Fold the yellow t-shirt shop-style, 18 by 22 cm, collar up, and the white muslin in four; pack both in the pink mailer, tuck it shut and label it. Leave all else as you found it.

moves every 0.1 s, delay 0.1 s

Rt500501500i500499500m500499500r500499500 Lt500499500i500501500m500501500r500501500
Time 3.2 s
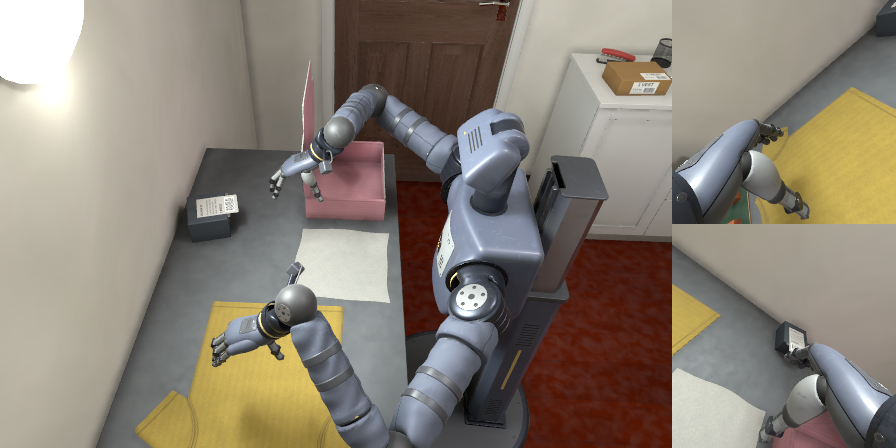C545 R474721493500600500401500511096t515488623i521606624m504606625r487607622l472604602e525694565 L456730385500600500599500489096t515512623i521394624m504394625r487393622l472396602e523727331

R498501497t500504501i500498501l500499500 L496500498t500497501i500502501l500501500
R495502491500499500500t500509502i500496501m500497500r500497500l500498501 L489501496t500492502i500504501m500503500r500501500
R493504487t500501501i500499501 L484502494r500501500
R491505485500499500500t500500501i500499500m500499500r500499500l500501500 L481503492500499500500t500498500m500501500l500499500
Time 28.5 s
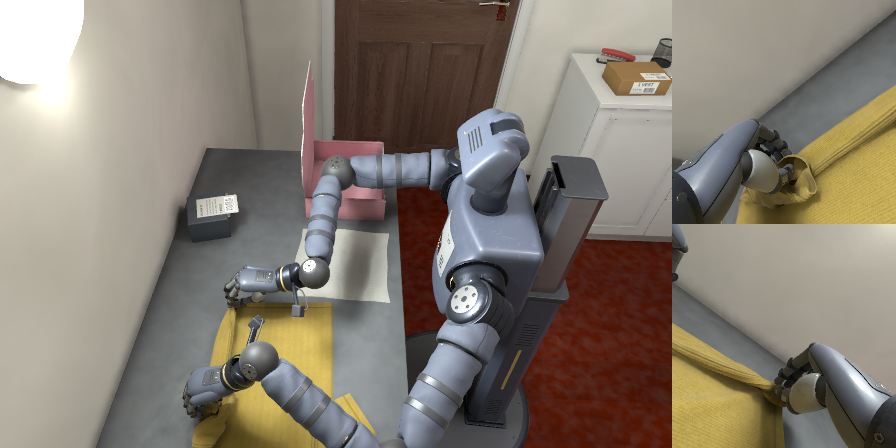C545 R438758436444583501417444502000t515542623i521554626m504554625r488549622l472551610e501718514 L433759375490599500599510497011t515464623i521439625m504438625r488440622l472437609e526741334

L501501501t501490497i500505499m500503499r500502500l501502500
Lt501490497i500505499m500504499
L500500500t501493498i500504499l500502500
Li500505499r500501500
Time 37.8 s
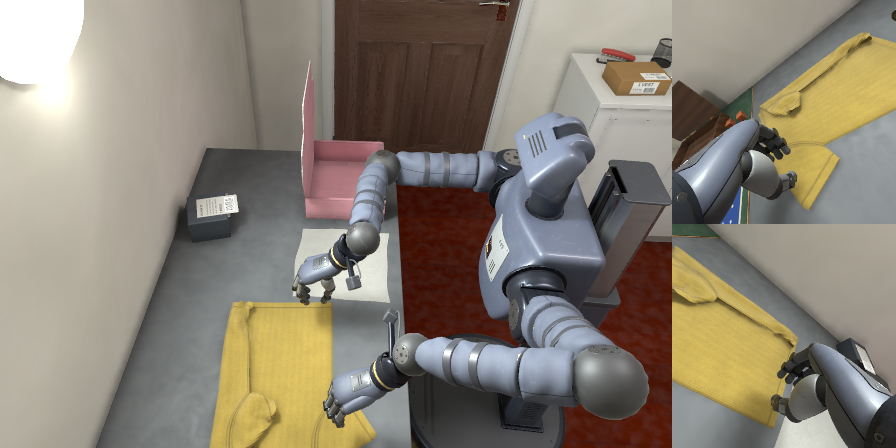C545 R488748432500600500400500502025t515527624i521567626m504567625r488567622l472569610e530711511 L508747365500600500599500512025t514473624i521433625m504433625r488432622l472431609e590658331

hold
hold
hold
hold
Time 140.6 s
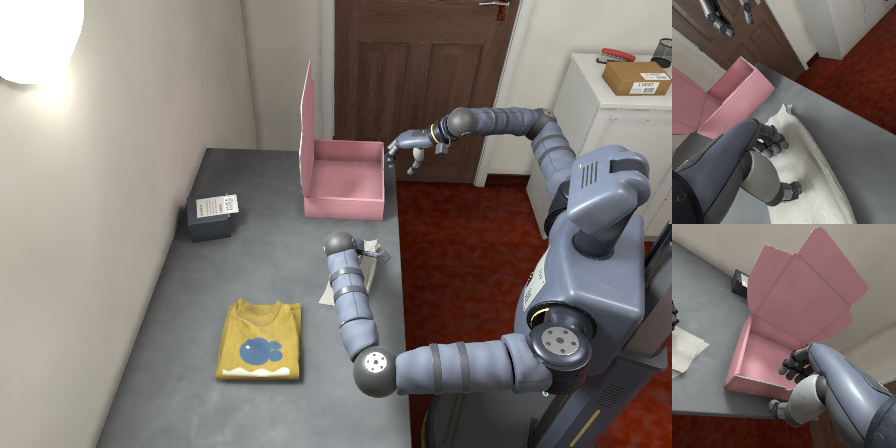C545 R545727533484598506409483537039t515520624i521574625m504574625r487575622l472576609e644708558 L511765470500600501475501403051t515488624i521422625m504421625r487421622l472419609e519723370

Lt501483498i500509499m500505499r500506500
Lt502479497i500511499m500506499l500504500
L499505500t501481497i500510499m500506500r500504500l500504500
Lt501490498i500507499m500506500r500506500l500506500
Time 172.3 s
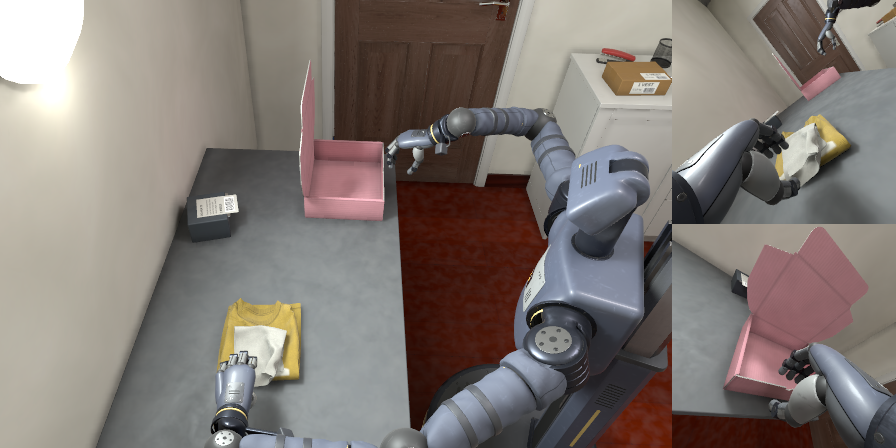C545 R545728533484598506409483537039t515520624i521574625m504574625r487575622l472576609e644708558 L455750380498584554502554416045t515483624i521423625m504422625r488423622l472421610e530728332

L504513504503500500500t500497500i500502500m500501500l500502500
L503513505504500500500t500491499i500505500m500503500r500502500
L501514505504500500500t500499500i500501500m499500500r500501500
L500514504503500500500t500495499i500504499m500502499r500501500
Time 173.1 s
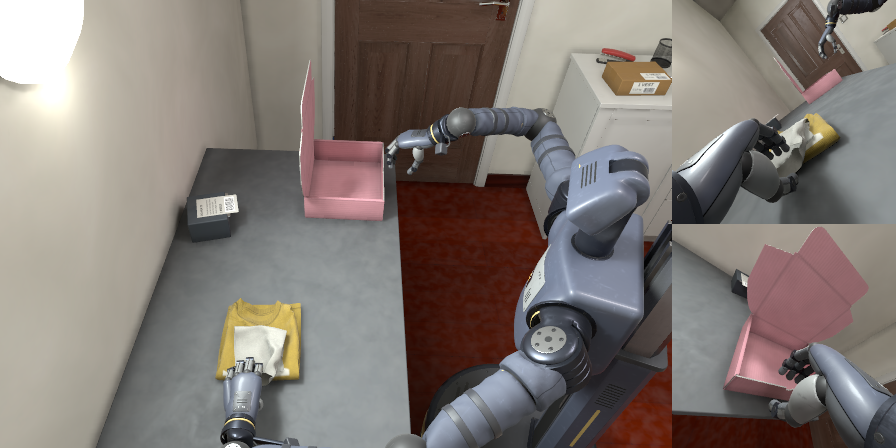C545 R545728533484598506409483537039t515520624i521574625m504574625r487575622l472576609e644708558 L456761385498578563502563422036t515478624i521428625m504426625r488426622l472424610e532735333

L500499506
L500496503
L500494502
L500493502
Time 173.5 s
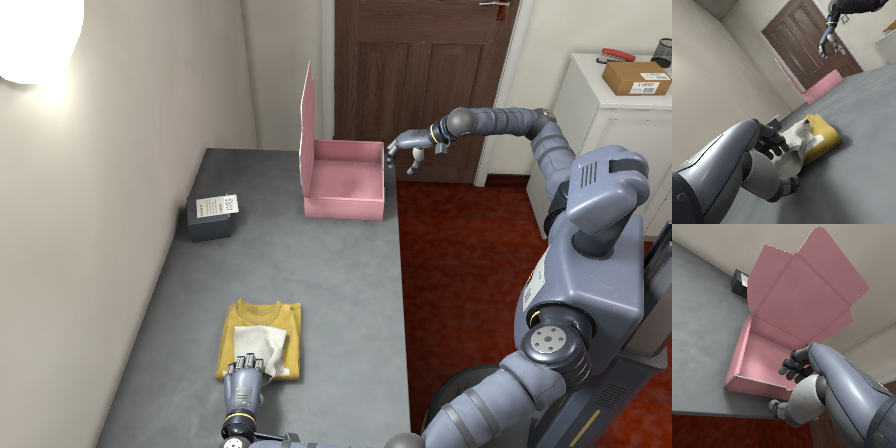C545 R545728533484598506409483537039t515520624i521574625m504574625r487575622l472576609e644708558 L456761388498578563502563422038t515480624i521427625m504426625r488426622l472424610e531736334

L500493502e499495498
L500493502e499494497
L500494503
L500494503
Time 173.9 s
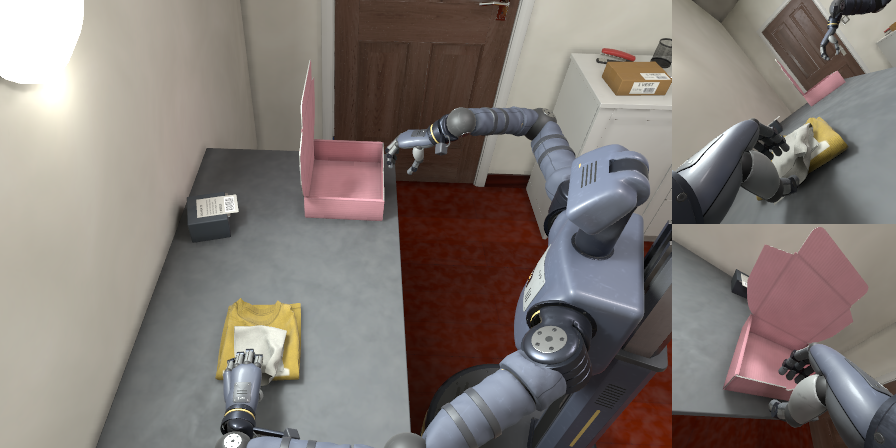C545 R545728533484598506409483537039t515520624i521574625m504574625r487575622l472576609e644708558 L456758388498578563502563422038t515480624i521427625m504426625r488426622l472424610e531734333

L500494503
L500495502
hold
hold
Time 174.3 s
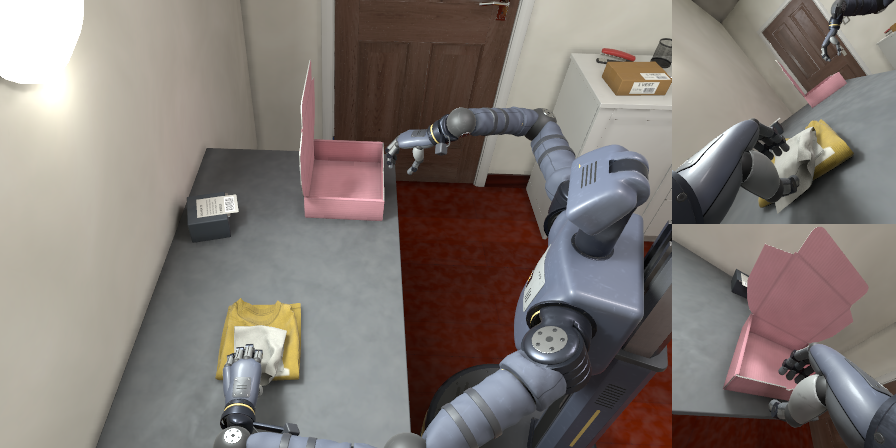C545 R545728533484599506409483537039t515520624i521574625m504574625r487575622l472576609e644708558 L456755390498578563502563422038t515480624i521427625m504426625r488426622l472424610e531733333

hold
L502500497t500501500i500498500m500499500r500499500l500499500
L503500495501500500500t500503500i500496500m500497500r500497500l500497500
L503500492
L504500492502500500500t500504500i500497500m500497500r500497500l500497500
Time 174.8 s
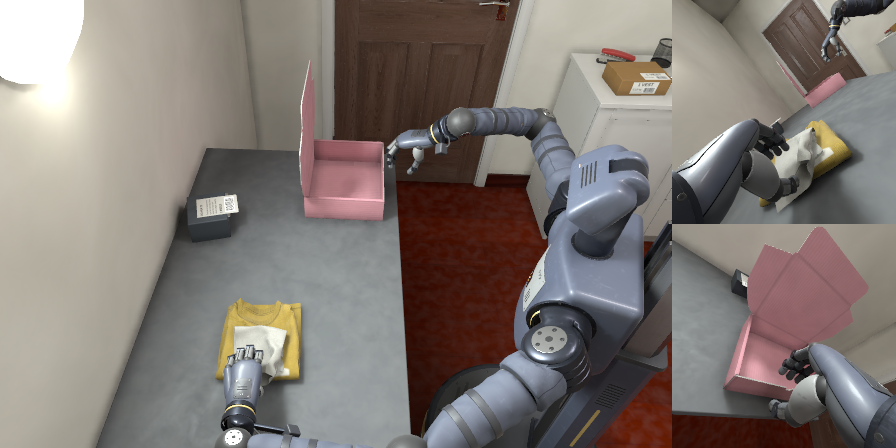C545 R545728533484598506409483537039t515520624i521574625m504574625r487575622l472576609e644708558 L457755389498577563502563423040t515480624i521425625m504425625r488425622l472422610e532734332

L505500493t500504500i500497500m500497500r500497500l500497500
L506501494502500500500t500504500i500497500m500497500r500497500l500497500
L507503497t500504500i500496500m500497500r500496500l501497500
L509507500501500500500t500503500m500497500l501497500
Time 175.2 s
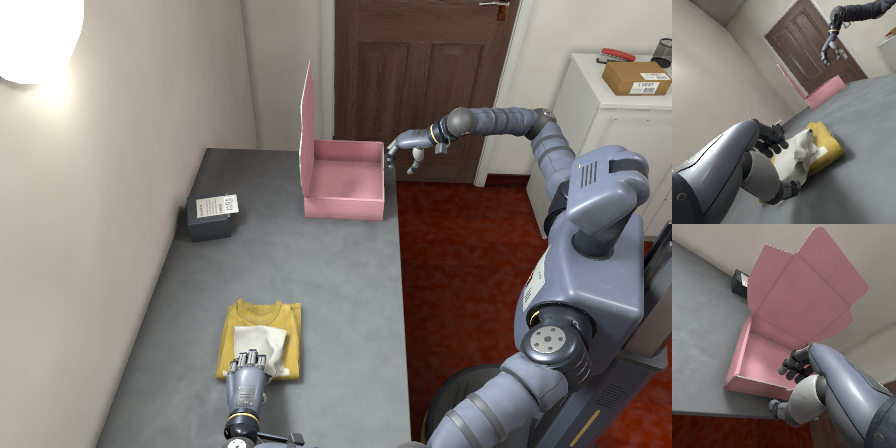C545 R545728533484599506409483537039t515520624i521574625m504574625r487575622l472576609e644708558 L459755386498576565502565424049t515485624i521421625m504421625r488421622l472418610e534735329

L508509502501500500500t500503500i500497500m500497500r500496500l500497500
L507509502t500503500i500497500m500497500
L505506506501501500500t500502500i500498500
L502502510
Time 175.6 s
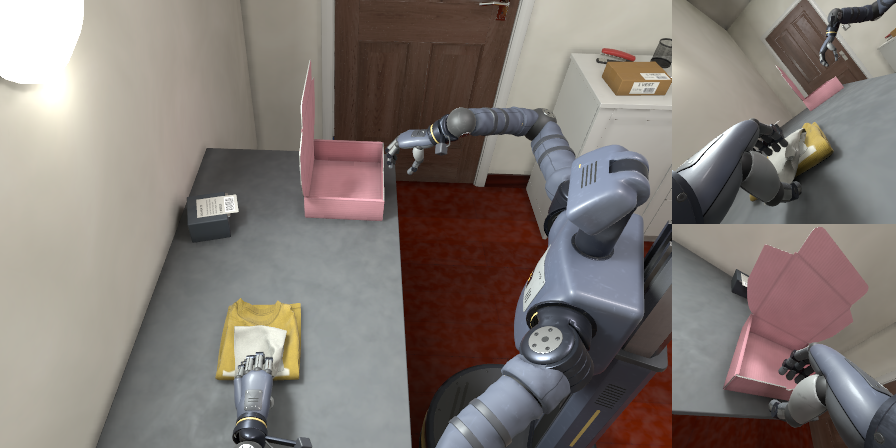C545 R545728533484599506409483537039t515520624i521574625m504574625r487575622l472576609e644708558 L462759386498575566502566425056t515489625i521418625m504418625r488417622l472415610e537737326

L500501511
L500500510
L500500509
L499500507
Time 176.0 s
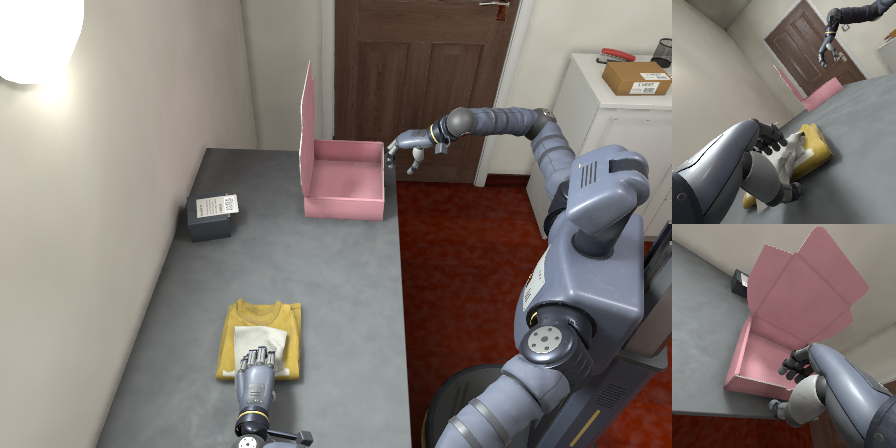C545 R545728533484599506409483537039t515520624i521574625m504574625r487575622l472576609e644708558 L463759390499574567501567426058t515489625i521417625m504417625r488416622l472414610e537738327

L498500505
L496499503
L496497501
L496496500
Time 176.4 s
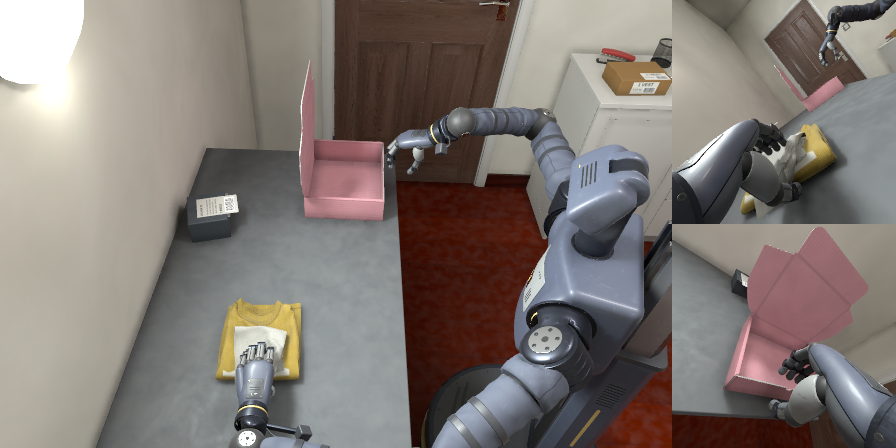C545 R545728533484598506409483537039t515520624i521574625m504574625r487575622l472576609e644708558 L462759393499574567501567426058t515490625i521417625m504417625r488416622l472414610e536738329

L495494500
L496493500
L497493500
L497494499
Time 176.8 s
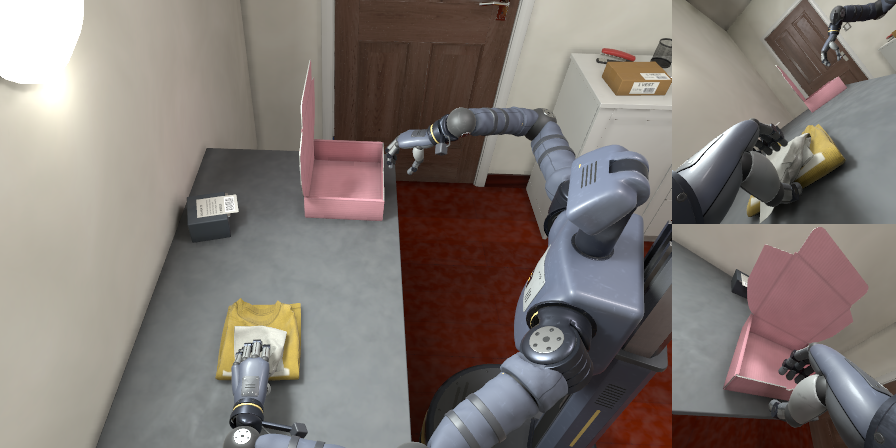C545 R545728533484598506409483537039t515520624i521574625m504574625r487575622l472576609e644708558 L460757393499574567501567426058t515490625i521417625m504417625r488416622l472414610e534737330

L497495499
L498495500
L499497500
hold
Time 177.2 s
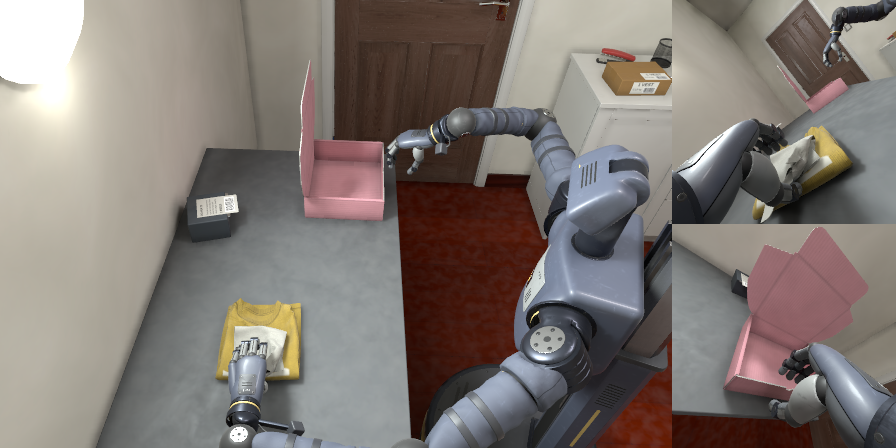C545 R545728533484598506409483537039t515520624i521574625m504574625r487575622l472576609e644708558 L458755393499574567501567426058t515490625i521417625m504417625r488416622l472414610e533736331

hold
hold
L500501498499499500500t500495500i500505500m500505500r500505500l500503500
L500503496t500491500i500509500m500509500r500509500l500508500
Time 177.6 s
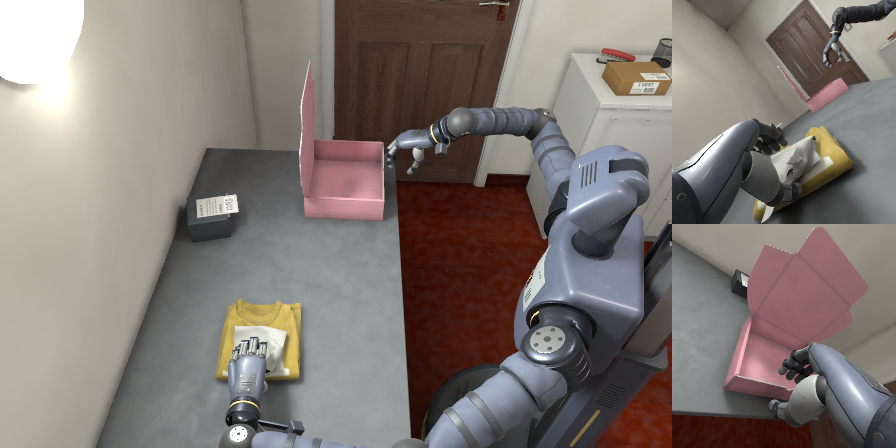C545 R545728533484599506409483537039t515520624i521574625m504574625r487575622l472576609e644708558 L458754392499574567501567426058t515489625i521417625m504417625r488416622l472415610e533736331

L500503496498500500500t500498500i500501500m500501500r500506500l500506499
L500502497497500500500t500493499i500503500m500501500r500505500l500506499
L500501497t500495500i500507500m500506500r500506500
L500501498498500500500t500489500i500512500m500512500r500512500l500509500
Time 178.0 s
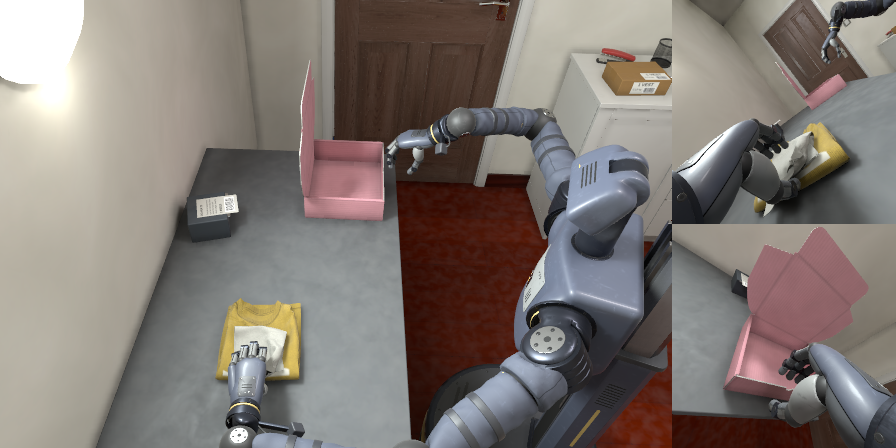C545 R545728533484599506409483537039t515520624i521574625m504574625r487575622l472576609e644708558 L458756391498577564502564423045t515482624i521422625m504421625r488424622l472423609e533736331

L500501498498500500500t500490500i500512500m500512500r500512500l500512500
L500500499498500500500t500489500i500512500m500512500r500512500l500513500
L501500500497500500500t500490500i500505500m500510500r500505500l500505500
L500499500497500500500t500497500i500506500m500505500r500505500l501505500
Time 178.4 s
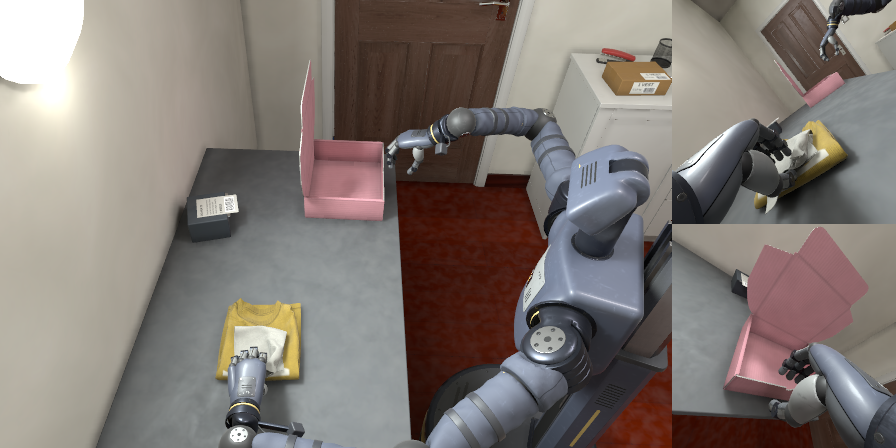C545 R545728533484599506409483537039t515520624i521574625m504574625r487575622l472576609e644708558 L458756390498579562502562421018t515470624i521438626m504437625r488439622l472436609e533735330

L500499500498500500500t500496500i500506500m500505500r500505500l500505500
L500500500498500500500t500496500m500505500r500505500
Li500506500m500505500r500506500l500505500
L500500500t500495500i500506500m500506500r500506500l500505500
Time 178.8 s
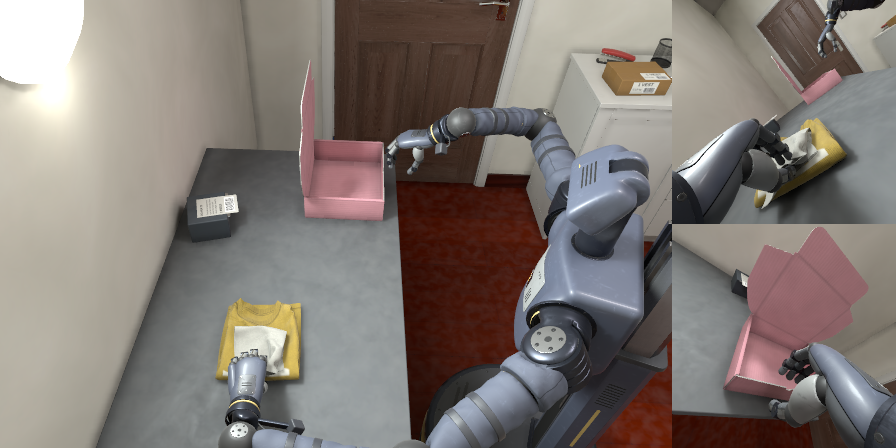C545 R545728533484599506409483537039t515520624i521574625m504574625r487575622l472576609e644708558 L458756390498581559502559419005t515464625i521444626m504444626r488444622l472442609e533734330

Lt500495500i500506500m500505500r500506500l500505500
Lt500495500i500507498m500506500r500506500l500505500
Lt500493499m500506499l501505500
Lt500493498m500503498l501504500
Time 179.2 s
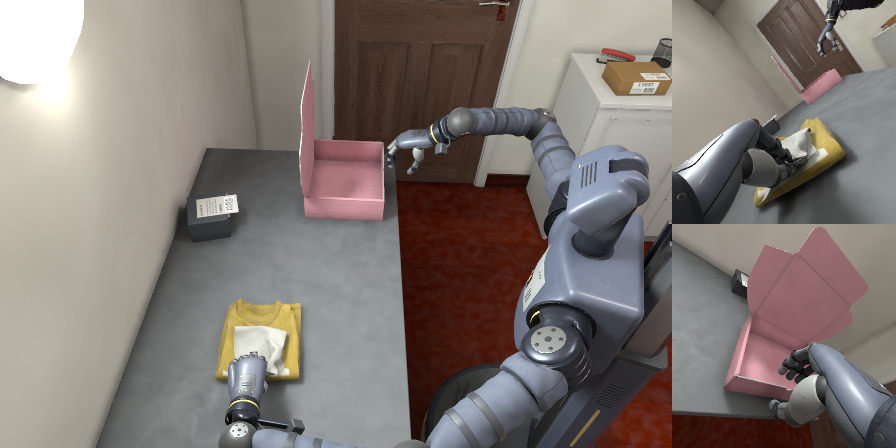C545 R545728533484598506409483537039t515520624i521574625m504574625r487575622l472576609e644708558 L458756390498581559502559419000t515464626i521450626m504449627r487452622l472448609e533734330

Lt501484495i499507497m500504497
Lt502477492i498511496m501505497
Lt502475491i498511495m501506497
hold
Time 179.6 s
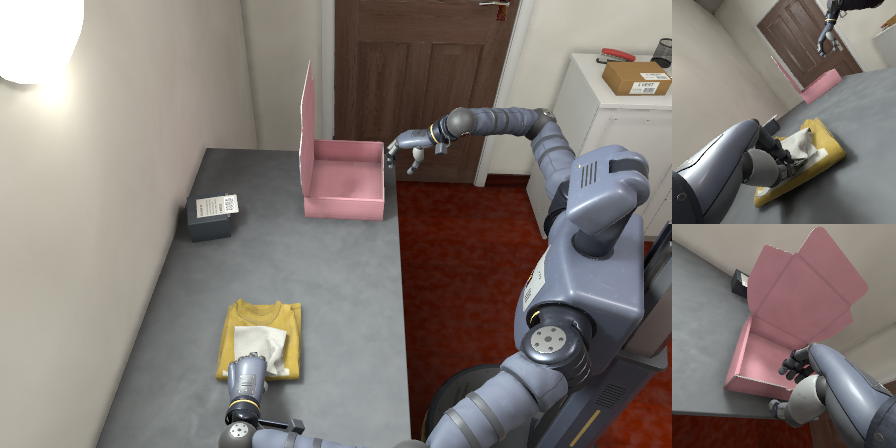C545 R545728533484598506409483537039t515520624i521574625m504574625r487575622l472576609e644708558 L458756390498581559502559419000t514463626i521450625m504451625r487453622l473451609e533734330

hold
L500496501
L501492501499500500500e498493497
L501490502
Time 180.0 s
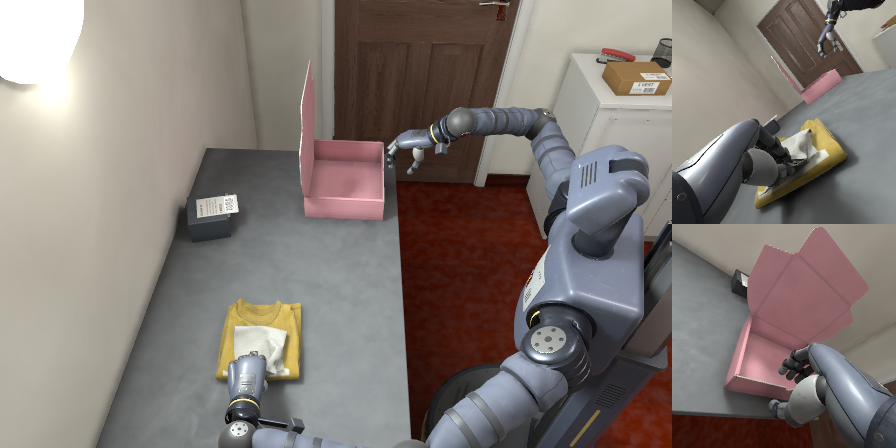C545 R545728533484599506409483537039t515520624i521574625m504574625r487575622l472576609e644708558 L458755390498581559502559419000t514462625i520449626m504451625r487453622l473451609e533734330

L501489503499500500500
L501488505
L500487506499500500500
L500487507498500500500
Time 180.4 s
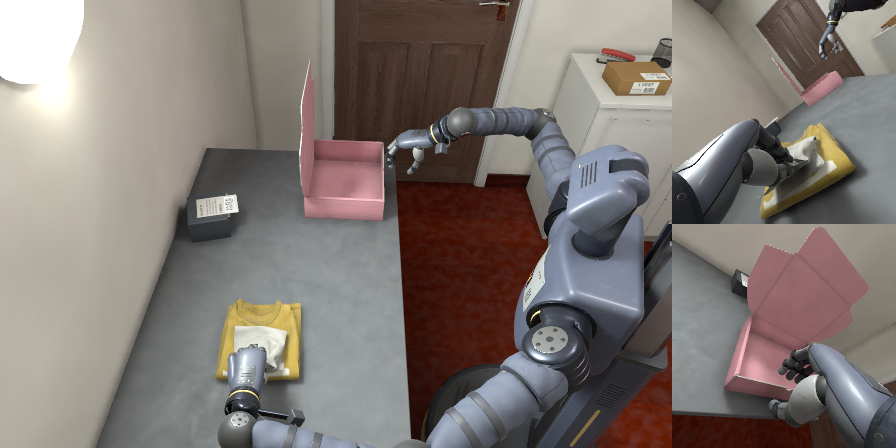C545 R545728533484599506409483537039t515520624i521574625m504574625r487575622l472576609e644708558 L459750392498582558502558418000t514462625i520449626m504451625r487453622l473451609e533731329

L501487508498500500500
L501489509498500500500
L500489509498500500500
L500490509
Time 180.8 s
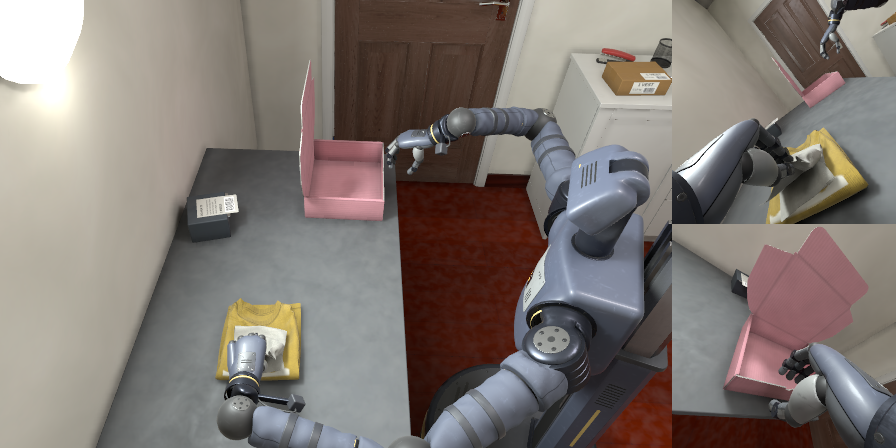C545 R545728533484598506409483537039t515520624i521574625m504574625r487575622l472576609e644708558 L459745395498583555502555417000t514462625i520449626m504451625r487453622l473451609e532729330

L500491508499500500500
L500492507499500500500
L500494506499500500500
L500497504
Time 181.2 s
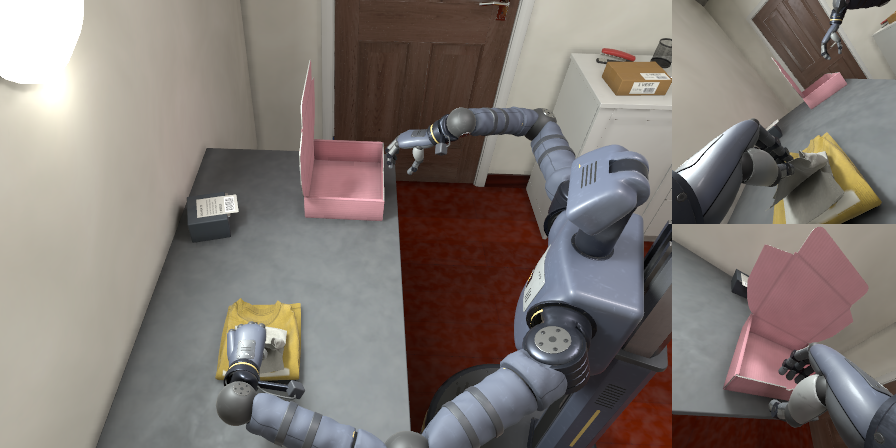C545 R545728533484598506409483537039t515520624i521574625m504574625r487575622l472576609e644708558 L459741399499584554502554416000t514462625i520449626m504451625r487453622l473451609e530727331

hold
hold
hold
L500497502
L500495504499500500500
